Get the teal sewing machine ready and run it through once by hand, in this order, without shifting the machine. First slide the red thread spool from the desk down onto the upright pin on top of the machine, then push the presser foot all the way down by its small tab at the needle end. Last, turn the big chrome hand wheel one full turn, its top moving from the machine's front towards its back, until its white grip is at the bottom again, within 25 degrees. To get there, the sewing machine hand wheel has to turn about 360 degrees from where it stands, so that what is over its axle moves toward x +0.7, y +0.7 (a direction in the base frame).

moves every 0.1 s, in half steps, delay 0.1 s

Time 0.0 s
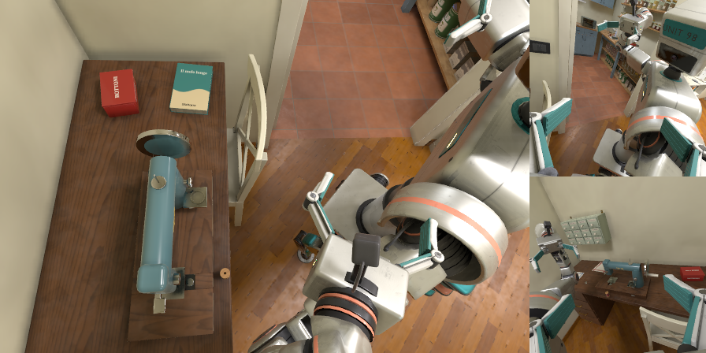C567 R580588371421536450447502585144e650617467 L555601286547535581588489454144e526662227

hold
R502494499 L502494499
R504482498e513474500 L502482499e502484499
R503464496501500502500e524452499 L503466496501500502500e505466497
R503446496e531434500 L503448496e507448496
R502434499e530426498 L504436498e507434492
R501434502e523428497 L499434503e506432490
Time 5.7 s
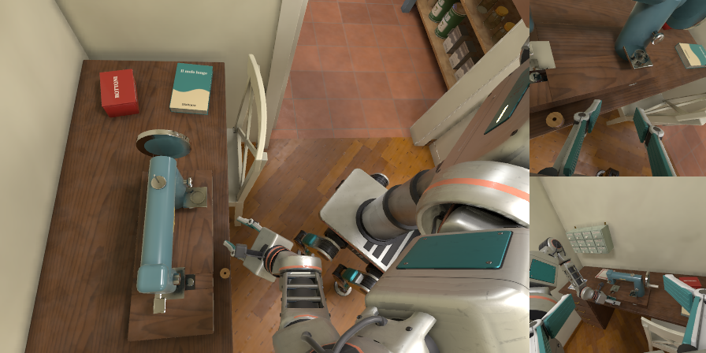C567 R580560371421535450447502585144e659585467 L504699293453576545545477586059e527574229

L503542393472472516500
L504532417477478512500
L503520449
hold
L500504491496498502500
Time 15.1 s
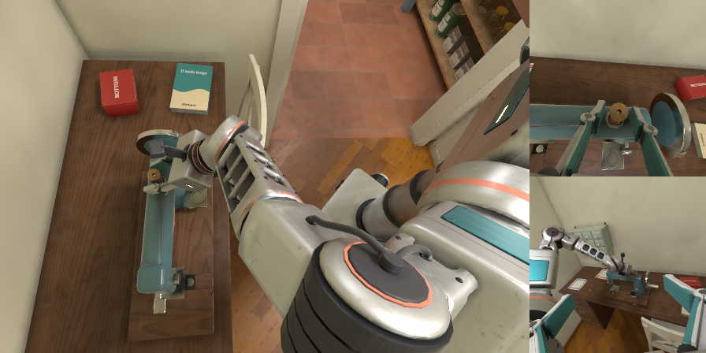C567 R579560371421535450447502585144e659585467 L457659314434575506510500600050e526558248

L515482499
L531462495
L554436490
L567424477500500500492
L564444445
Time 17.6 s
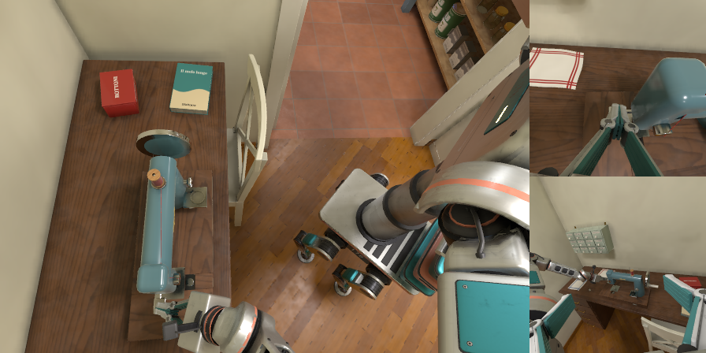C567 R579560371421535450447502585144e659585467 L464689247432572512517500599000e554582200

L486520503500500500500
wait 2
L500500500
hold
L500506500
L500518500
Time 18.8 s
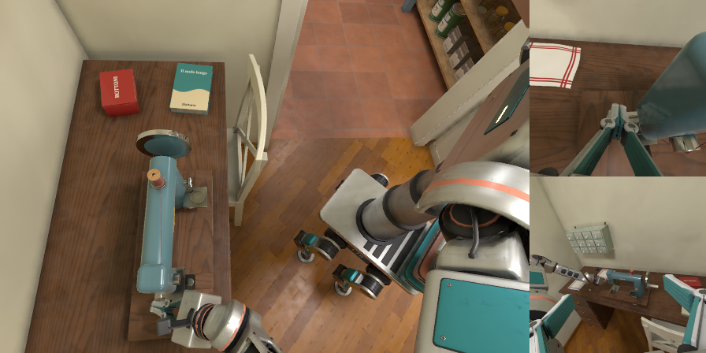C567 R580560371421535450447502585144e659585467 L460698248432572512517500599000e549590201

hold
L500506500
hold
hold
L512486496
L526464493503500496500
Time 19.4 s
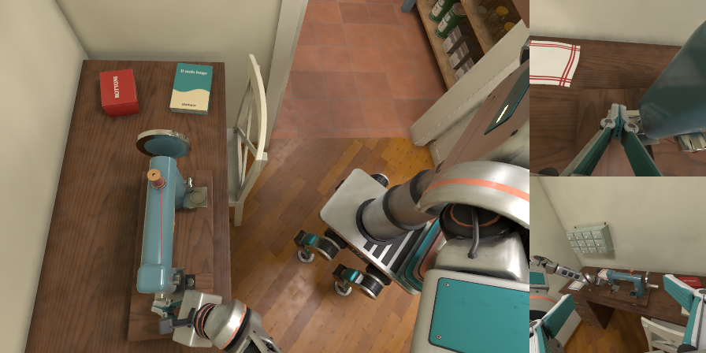C567 R580560371421535450447502585144e659585467 L460700248431572512517500599000e548592201

L555444489511500494500
L584438493520498492500e581434469
L608464505532496488500
L615496522540494486500
L612528543544490484500
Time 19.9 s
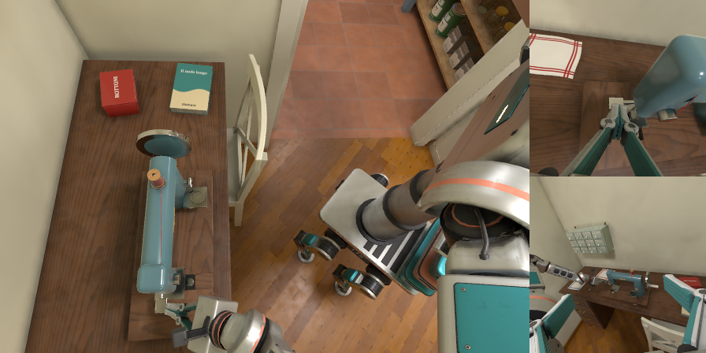C567 R580560371421535450447502585144e659585467 L472691246434573517516491598000e558582197

L602544562544486484500
L589548585543480482500
L573548602541478483510e507584483
L558542616538474483507e481584494
L545534627536474482509e455584510
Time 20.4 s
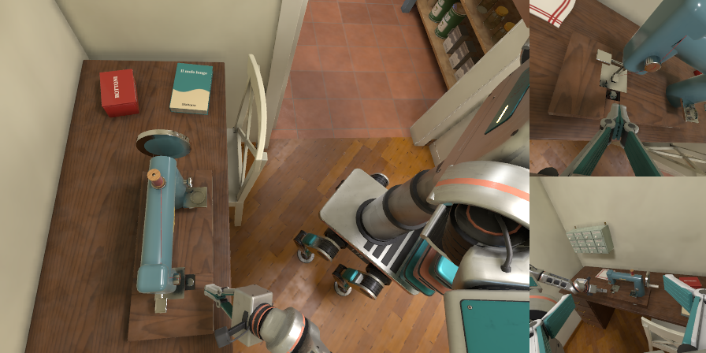C567 R580560371421535450447502585144e659585468 L492699259439572532502461592000e569592190

L532522636531472482500
L522514639528470481503
L512502640525470483500e375544567
L503494640522470482505
L496488641520470483500
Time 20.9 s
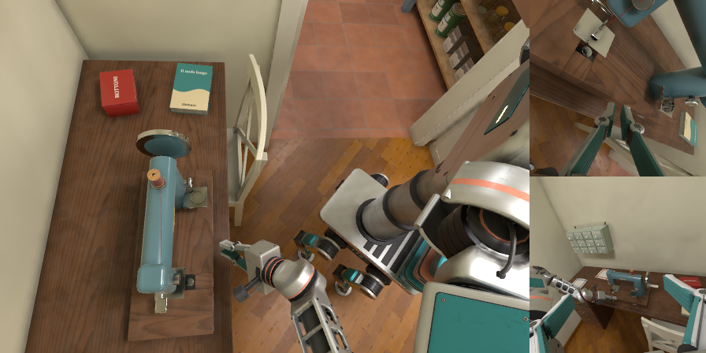C567 R580560371421535450447502585144e659585467 L498703286441572536479443579012e554607196

L491482640518468482504
L484476639513468482500
L478470637511466483504
L473466635508466485500
L469464633506464486505
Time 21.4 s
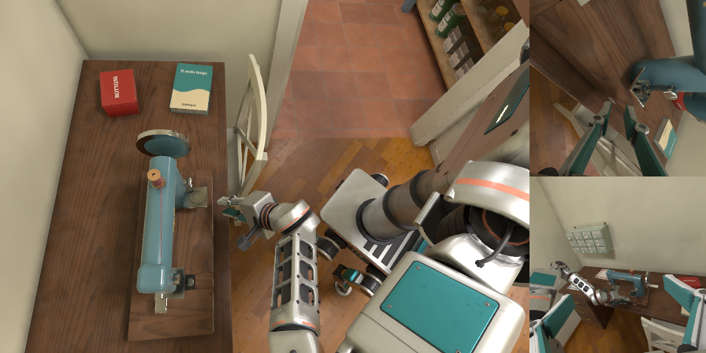C567 R579560371421536450447502585144e659585467 L496700314442575532455438565025e528612218

L464462631504462487500
L459460629503460487505e429488663
L451458624500458491500e441478670
L446456618499456494504
L443458608496452497500
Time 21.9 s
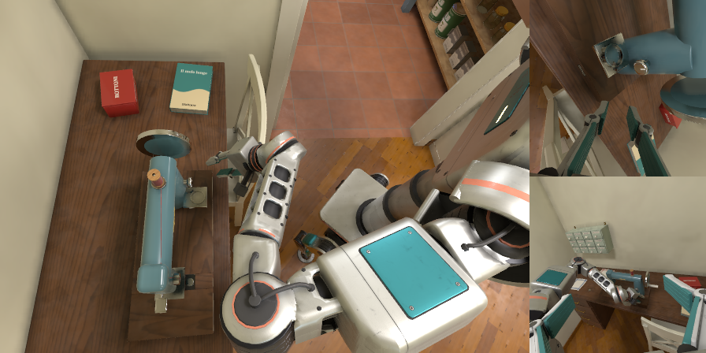C567 R579560371421536450447502585144e659585467 L488692340442579519435441548035e511612250

L441464596494452501504
L440470580491452505500
L440474567488452508500
L442478553488454511500
L445482542489454513500
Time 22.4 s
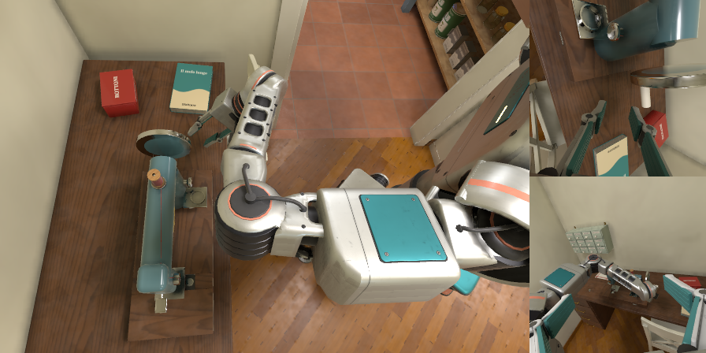C567 R579560371421536450447502585144e659585467 L475685359439579495423442526043e507608282

L447488528487456514500
L449492519488456515500
L453496509488456515500
L456496502489458513500
L467498497491464509500
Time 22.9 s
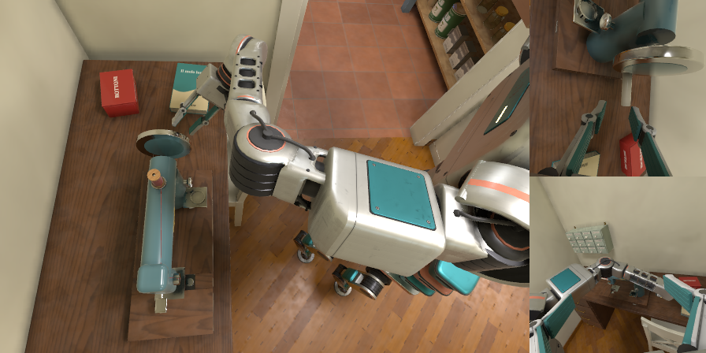C567 R579560371421536450447502585144e659585467 L465683365439572468423437506043e513609306

L477498494496472505500
L487498493497482504500
hold
hold
hold
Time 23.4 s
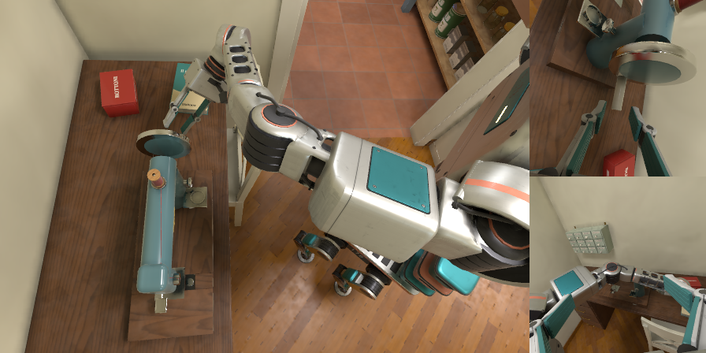C567 R580560371421536450447502585144e659585467 L460683364443568454425434494043e517612317

hold
L490516485
L477530469500500500494
L466544457
L463546454502500499489
L464544460
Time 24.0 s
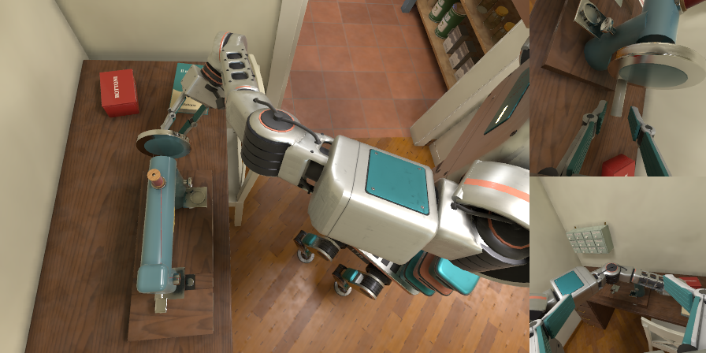C567 R580560371421535450447502585144e659585467 L457686361443568454425434494036e516614314

L470538468
L478526480
hold
hold
L498500501500502500484
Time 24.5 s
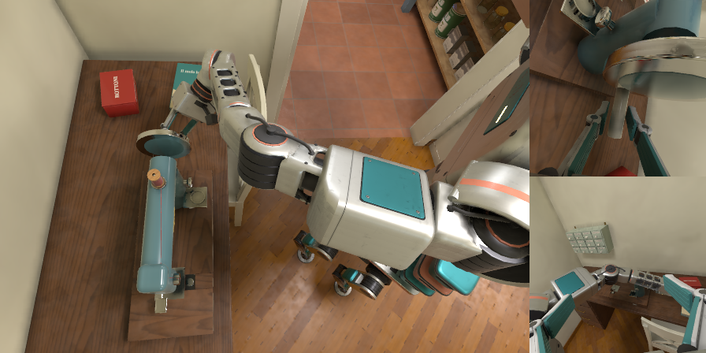C567 R579560371421535450447502585144e659585467 L452693355444569454425434494032e515618311

L500500500
hold
hold
hold
hold
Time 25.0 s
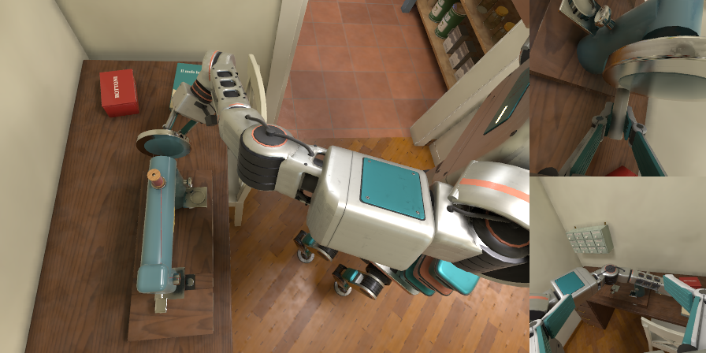C567 R579560371421535450447502585144e659585467 L452693355443569454425434494018e515618310

L500498500499500503496
L512496501
L523492501e497486499
L545484504500500500500
L561472505
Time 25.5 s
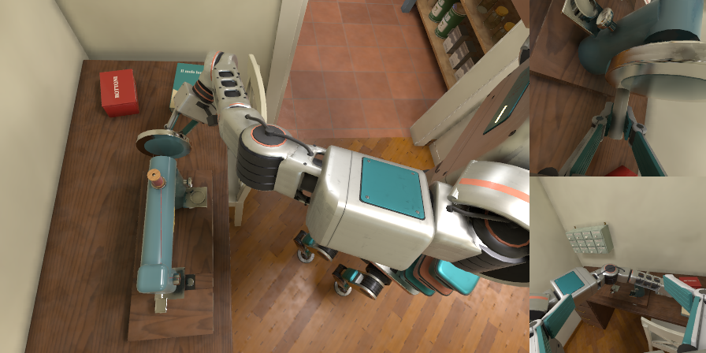C567 R579560371421536450447502585144e659585467 L453693355443568454425434494018e515617310

L568456505
L565440505498500501507
L556426505498498501505
L544416502
L528412501
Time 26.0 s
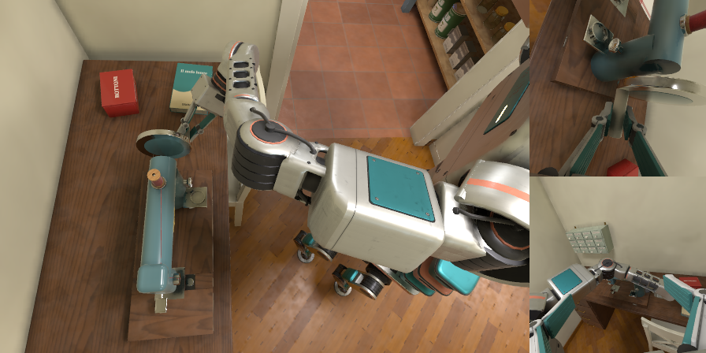C567 R579560371421535450447502585144e659585467 L466684356444569455425434494019e513610307

L512412501
L496416500
L481420498
L467428497
L453440495499500503500
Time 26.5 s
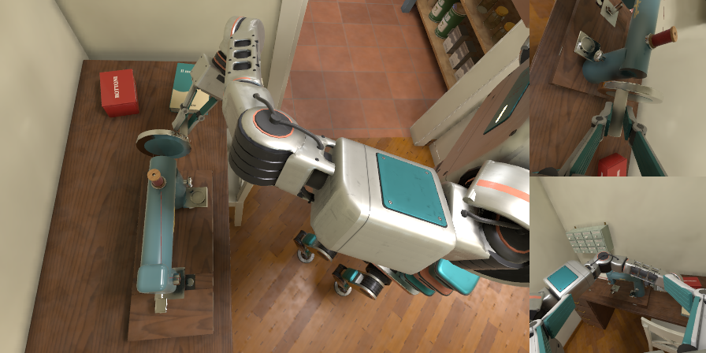C567 R579560371421535450447502585144e659585467 L467669356444569454424435494019e512599305

L439452495
L427470495
L419490495
L417510496
L420530494
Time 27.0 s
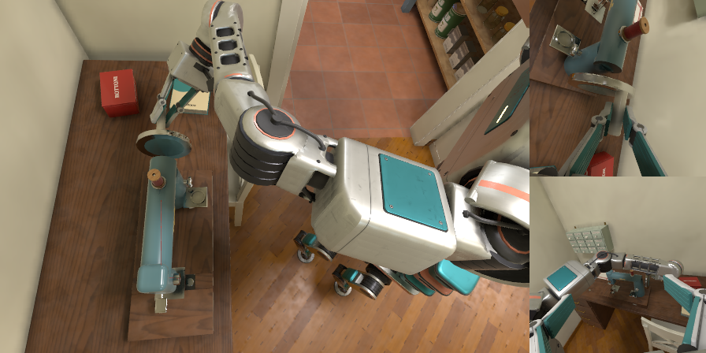C567 R580560371421535450447502585144e659585467 L454661355445569454424435494019e512598305

L423546495
L432562495
L444574495
L458582497
L472586499
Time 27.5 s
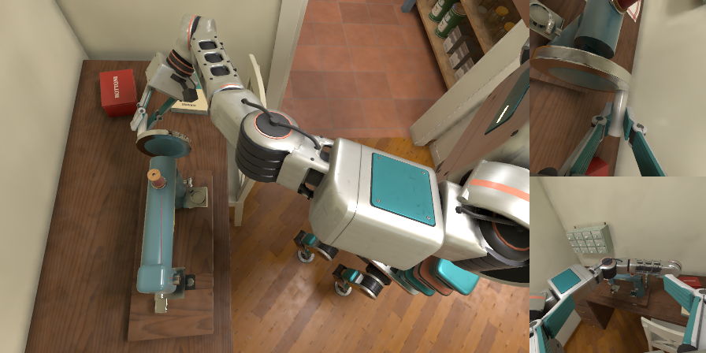C567 R580560371421535450447502585144e659585467 L441671354444568453425434494019e514607310

L490588498
L504588500
L523580501e504536498
L539572502e500526496
L554558504e496512488
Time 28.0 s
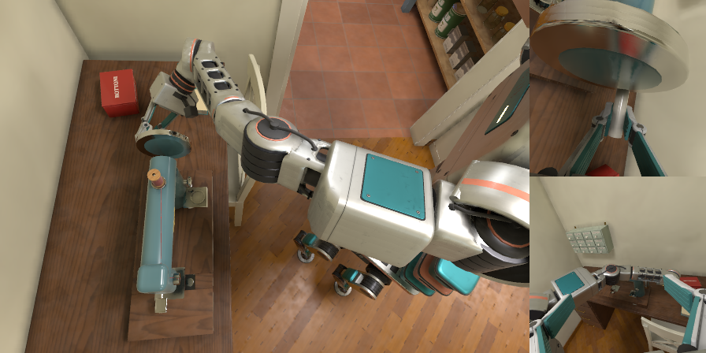C567 R580560371421535450447502585144e659585467 L440686354443568454425434494018e516617313

L563542504
L563526504
L554514504
L535506502
hold
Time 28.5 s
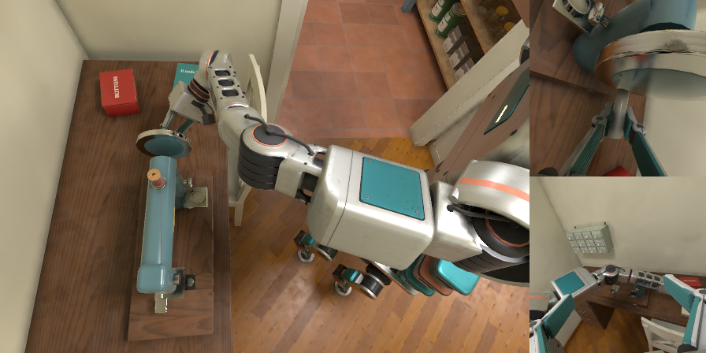C567 R579560371421535450447502585144e659585467 L450693354443568454425434494019e515618310

hold
L507502501
hold
hold
L500496500
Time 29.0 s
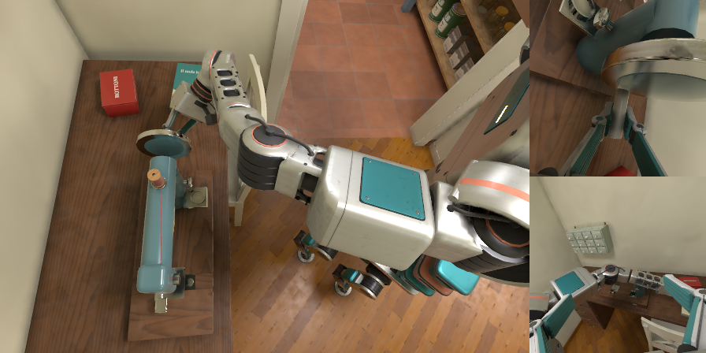C567 R579560371421535450447502585144e659585467 L452693355443568454425434494018e515617310

hold
L500496500
hold
hold
hold
hold
hold
L500500500500500500527
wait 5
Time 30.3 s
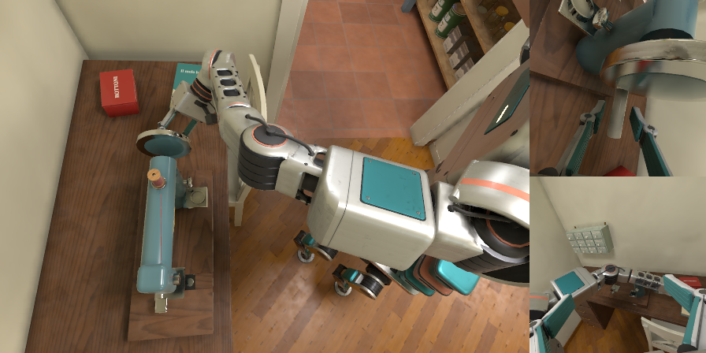C567 R580560371421535450447502585144e659585467 L452692355443568454425434494045e515617310

L504498503
L515488512
L530474523
L550454535
L566442540
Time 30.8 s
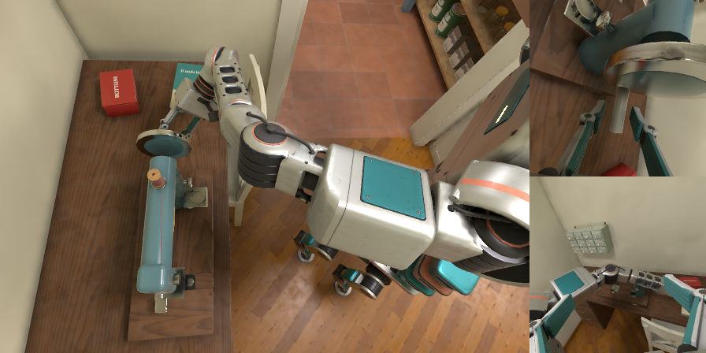C567 R579560371421535450447502585144e659585467 L454690357443568454425434494046e515617311

L580434537
L585436530
L578446520
L563458513
L539476505
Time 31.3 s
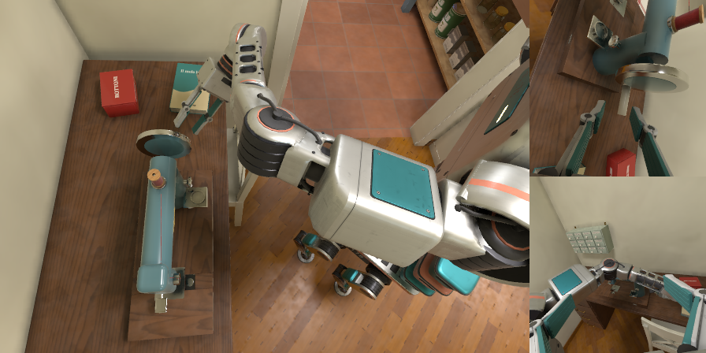C567 R580560371421535450447502585144e659585467 L470678363443569455425434494045e515608313

L519488502
hold
hold
hold
hold
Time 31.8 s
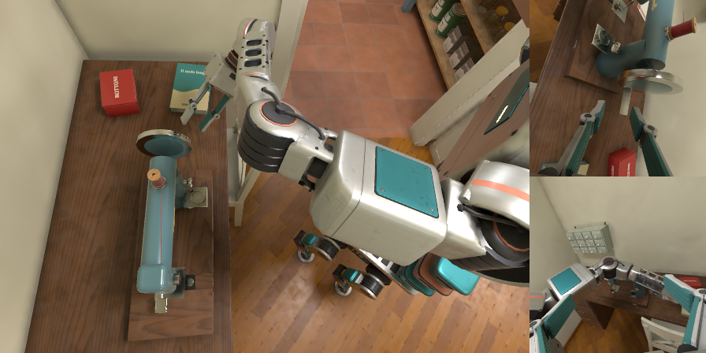C567 R579560371421535450447502585144e659585467 L473676364443569454425434494046e515605313

hold
hold
hold
hold
hold
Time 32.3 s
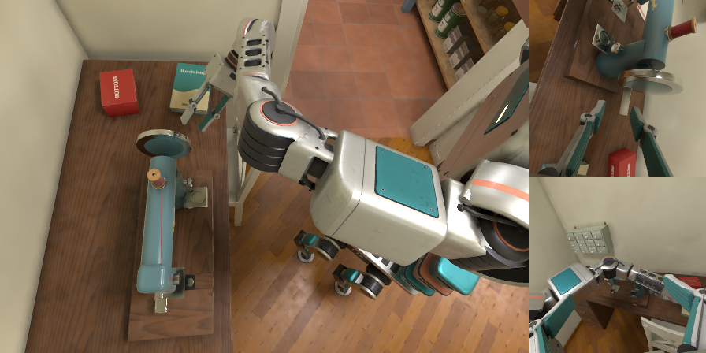C567 R580560371421535450447502585144e659585467 L473676364443569454425434494046e515605313

done
